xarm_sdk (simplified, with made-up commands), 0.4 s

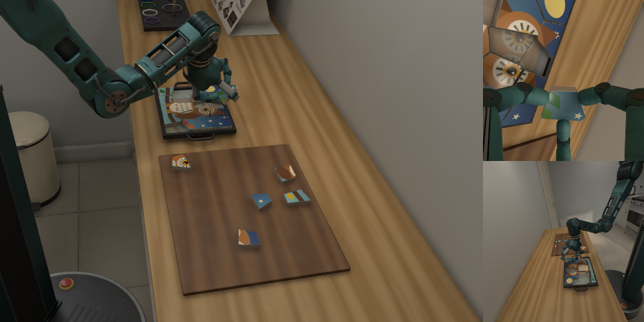R 364 434 86, 40 51 -76, 77 25 58, 39, tips 0 -28 136, 24 14 137, -24 14 136. Base. Camera 654 -712 809, -16 76 -63, 96 25 7
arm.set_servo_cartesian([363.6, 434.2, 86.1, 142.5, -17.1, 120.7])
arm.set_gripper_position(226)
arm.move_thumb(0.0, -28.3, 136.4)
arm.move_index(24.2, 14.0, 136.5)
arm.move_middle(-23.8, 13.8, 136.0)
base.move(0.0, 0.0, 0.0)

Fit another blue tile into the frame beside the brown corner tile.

arm.set_servo_cartesian([271.7, 487.4, 67.4, 167.0, -12.8, 103.2])
arm.set_gripper_position(143)
arm.move_thumb(0.0, -19.7, 131.5)
arm.move_index(14.2, 6.0, 129.5)
arm.move_middle(-14.8, 7.8, 131.9)
base.move(-0.2, 0.0, 0.0)
